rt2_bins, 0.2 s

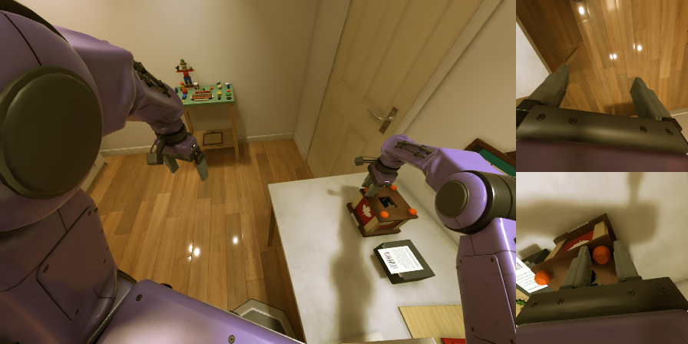R 655 -275 155, 0 0 -100, 99 16 0, 36. L 401 330 329, 0 0 -100, 0 100 0, 94. Base. Camera 126 23 712, 64 20 -74, 30 -95 0

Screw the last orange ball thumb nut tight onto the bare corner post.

0 127 128 128 128 128 220 156 128 128 128 128 128 128 0 128 128 128
